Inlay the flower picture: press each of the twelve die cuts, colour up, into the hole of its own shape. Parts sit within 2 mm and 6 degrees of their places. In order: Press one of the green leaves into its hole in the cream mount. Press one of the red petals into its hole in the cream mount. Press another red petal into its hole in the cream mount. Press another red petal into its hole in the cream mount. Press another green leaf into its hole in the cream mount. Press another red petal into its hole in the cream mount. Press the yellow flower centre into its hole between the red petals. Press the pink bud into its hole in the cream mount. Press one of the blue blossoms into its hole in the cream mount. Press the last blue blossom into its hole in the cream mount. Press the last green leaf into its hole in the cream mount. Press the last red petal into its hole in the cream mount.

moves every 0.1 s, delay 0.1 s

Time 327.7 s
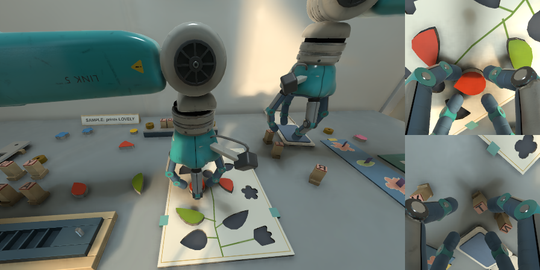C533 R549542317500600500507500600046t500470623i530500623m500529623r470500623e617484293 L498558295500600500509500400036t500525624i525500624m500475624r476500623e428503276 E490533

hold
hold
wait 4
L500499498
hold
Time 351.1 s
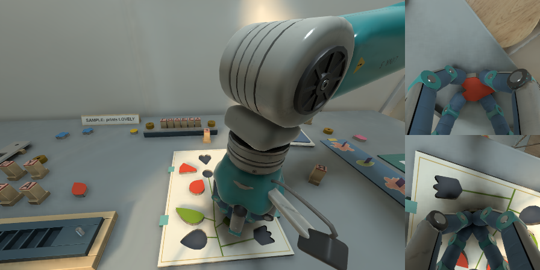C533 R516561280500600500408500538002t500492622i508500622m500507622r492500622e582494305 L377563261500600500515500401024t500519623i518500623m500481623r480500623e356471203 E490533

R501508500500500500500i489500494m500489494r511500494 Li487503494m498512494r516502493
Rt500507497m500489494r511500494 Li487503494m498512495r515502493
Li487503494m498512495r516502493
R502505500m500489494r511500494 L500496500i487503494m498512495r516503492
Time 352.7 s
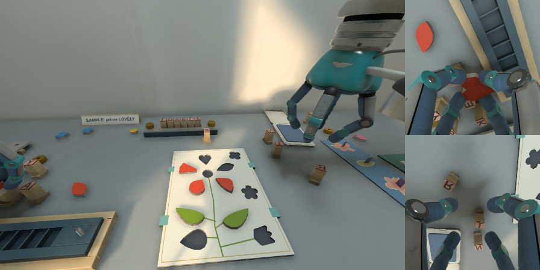C533 R556534308500600500434500575045t500470623i530500623m500529623r470500623e624468288 L430547285500600500542500409024t500519623i518500623m500481623r480500623e370494244 E490533

R513493509 L558499525500491499500i487503494m498512495r516503493
L558499525500491499500i487503494m497512495r516503493
L558499525500490500500i487503494m497512495r516503492
L558499525501490500500i487503494m497512495r516503492
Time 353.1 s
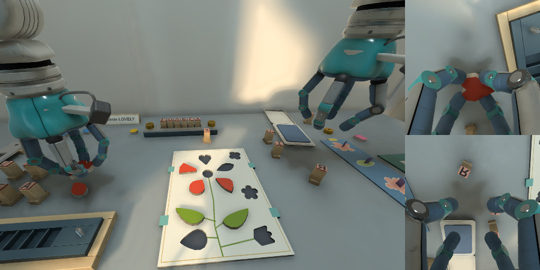C533 R559533310500600500437500578046t500470623i530500623m500529623r470500623e626467286 L456547296500600499555500416024t500519623i518500623m500481623r480500623e392500264 E490533

L559499525501491500500i487503494m497512495r516503493
L558499525500491499500i487503494m497512495r515503493
L558499525500490499500i487503494m497512495r515503493
L558500525500490500500i487503494m497512495r516503493e562497515
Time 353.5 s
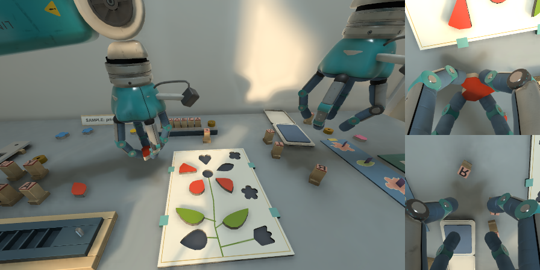C533 R559533310500600500437500578046t500470623i530500623m500529623r470500623e626467286 L481547308500600499566500425024t500519623i518500623m500481623r480500623e417499276 E490533

L557508524501491500500i487503494m497512495r516503493
L552516522501491500500i487503494m497512495r515503493
L533523514501492499500i487503494m497512495r516503493
L515525507501495499500i487503494m497512495r516503493
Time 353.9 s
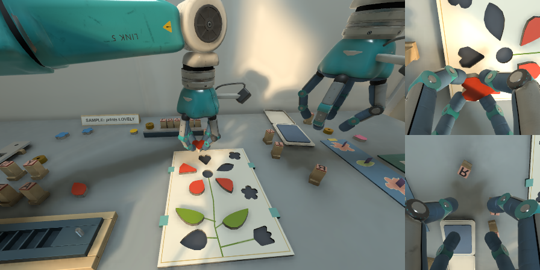C533 R559533310500600500437500578046t500470623i530500623m500529623r470500623e626467286 L501552317499600499575500434024t500519623i518500623m500481623r480500623e438498278 E490533

L503517502500497499500i487503494m497512495r516503493
Li487503494m497512495r516503493
L500499499501500500500i487503494m497512495r516503493
Li487503494m497512495r516503492
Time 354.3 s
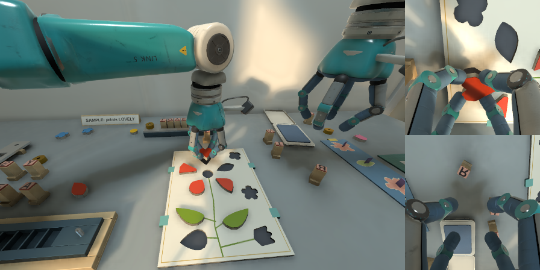C533 R559533310500600500437500578046t500470623i530500623m500529623r470500623e626467286 L503558318500600500577500437024t500519623i518500623m500481623r480500623e443500277 E490533

Li487503494m497512495r516503492
L500499500i487503494m497512495r516503492
L500502500i487503494m497512495r515503493
L499504500i487503494m497512495r515503493
L499505499500499500500i487503494m497512495r515503493
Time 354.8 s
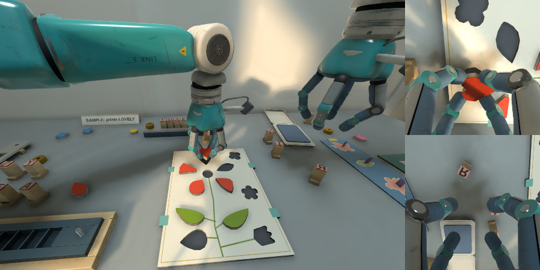C533 R559533310500600500437500578046t500470623i530500623m500529623r470500623e626467286 L503559318500600500577500437024t500519623i518500623m500481623r480500623e443500277 E490533

L500505499i487503494m497511495r515503493
L500505499i487503494m497511495r515503493
L500503499i487503494m497511495r515503493
Li487503494m497511495r515503493
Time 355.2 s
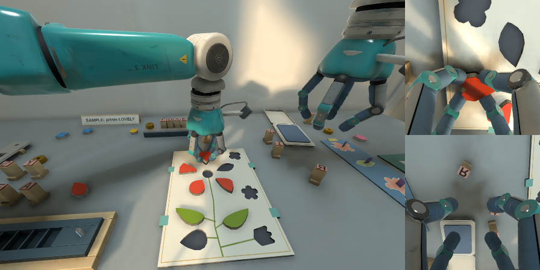C533 R559533310500600500437500578046t500470623i530500623m500529623r470500623e626467286 L503561318500600500578500437024t500519623i518500623m500481623r480500623e443501277 E490533

L500500499i488503494m497511495r516503493
Li488503494m497511495r516503493
Li488503494m497511495r516503493
Lt500492496i491502496m498509496r512502495
L500499499t500497499i497501499m499503499r504501499
Lt500501500i501500500m500499500r499500500
Lt500502500i502500500m500498500r498500500
Lt500503500i503500500m500497500r497500500
L500498500m500497500r497500500
L500497500
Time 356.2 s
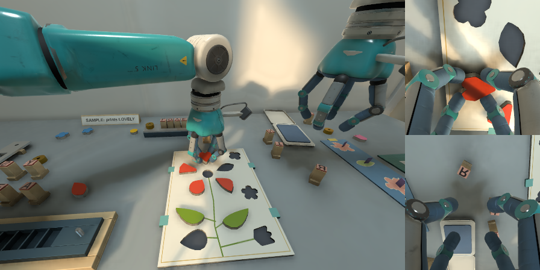C533 R559533310500600500437500578046t500470623i530500623m500529623r470500623e626467286 L503561318500600500578500437030t500522623i521500623m500479623r478500623e444501277 E490533

L500491499i503500500
L500486499t500501500m500499500
L500489499
hold
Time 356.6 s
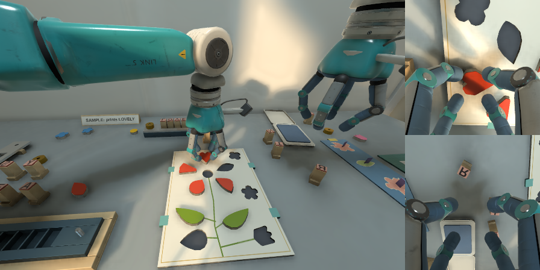C533 R559533310500600500437500578046t500470623i530500623m500529623r470500623e626467286 L503558318500600500578500437033t500523623i524500623m500477623r476500623e443500277 E490533

hold
hold
L500498498t500492500i492500500m500508500r509500500
L500497496t500488500i488500500m500512500r512500500
L500498496t500488500i488500500m500512500r513500500
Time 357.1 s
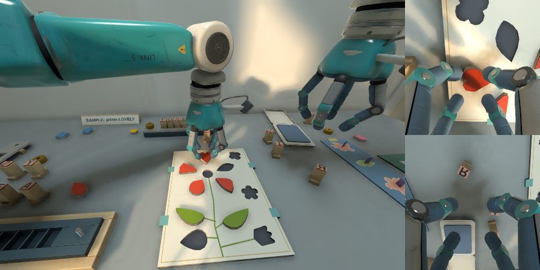C533 R559533310500600500437500578046t500470623i530500623m500529623r470500623e626467286 L503557317500600500578500437027t500520623i521500623m500479623r479500624e442500277 E490533

Lt500497499i495500498m500505498r505500498
Lt500494497i490500495m500510495r510500495
Lt500499499i498500499m500502499r502500499
L500501499t500495498i494500498m500506498r506500498
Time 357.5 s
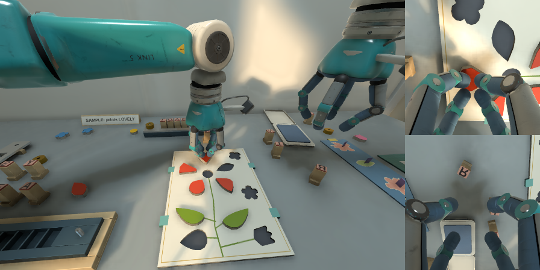C533 R559533310500600500437500578046t500470623i530500623m500529623r470500623e626467286 L503557317500600500578500437006t500510622i510500621m500491621r491500621e442500277 E490533

L500503499t500494497i492500496m500508496r509500496
L500507499t500492496i489500494m500511494r512500494
L500509500t500496498i494500497m500506497r506500497
L500508500t500501501i501500501m500500501r500500501
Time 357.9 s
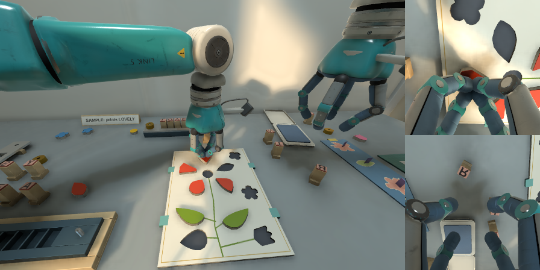C533 R559533310500600500437500578046t500470623i530500623m500529623r470500623e626467286 L503560317500600500578500437001t500507620i507500620m500493620r494500620e443501277 E490533

L500507499t500500501i499500499m500502499r502500499
Lt500496498i493500496m500507496r507500496
Lt500494497i490500494m500510494r510500494
L500506499i490500495m500510495
Lr509500495
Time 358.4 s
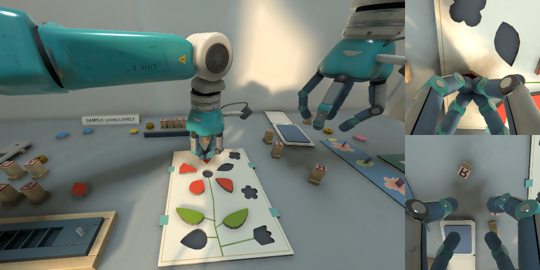C533 R559533310500600500437500578046t500470623i530500623m500529623r470500623e626467287 L503561317500600500578500437000t500506620i507500620m500493620r494500620e443501277 E490533

L499504499t500496498i492500495m500509495
L499496499t500504501i501500499m500500499r500500499
L498487497500502500500t500519503i518500503m500482503r482500503e496499502
L495477490500509500500t500524503i529500503m500471503r471500503e487498502
L490473481500517500500t500525502i527500503m500473503r472500503
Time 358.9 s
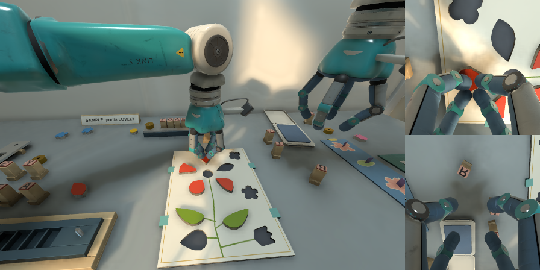C533 R559533310500600500437500578046t500470623i530500623m500529623r470500623e626467286 L502557316500600500576500435019t500518622i515500622m500485622r486500622e442501277 E490533

L486475475500526500500m500482501r482500501
L485479473500532500500i508500500
L484481471500534500500
L484482470500534500500
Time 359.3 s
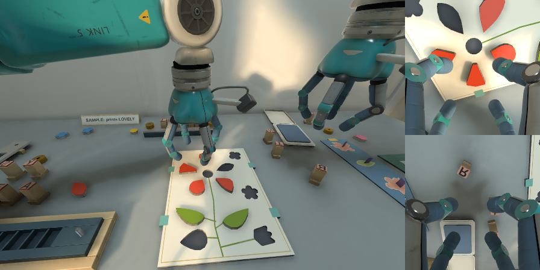C533 R559533310500600500437500578046t500470623i530500623m500529623r470500623e626467286 L496548305500600500544500410061t500537624i537500623m500463624r463500624e431499278 E490533

L484483471500535500500
L484483471500535501500e479494499
L484483471500534501500
L484484471499534500500
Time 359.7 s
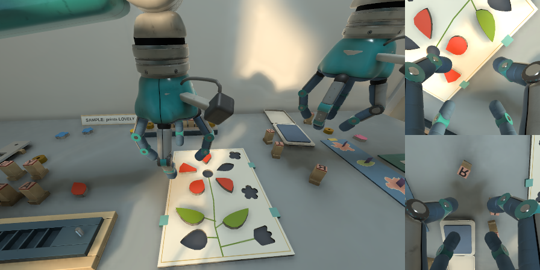C533 R559533310500600500437500578046t500470623i530500623m500529623r470500623e626466286 L488539291500600501486501401062t500538624i538500623m500462624r463500624e417494278 E490533

L483483471500535500500e480476501
L484484471500533500500e482474501
L488487476500526500500e486485499
L491490483499519500500e491494498
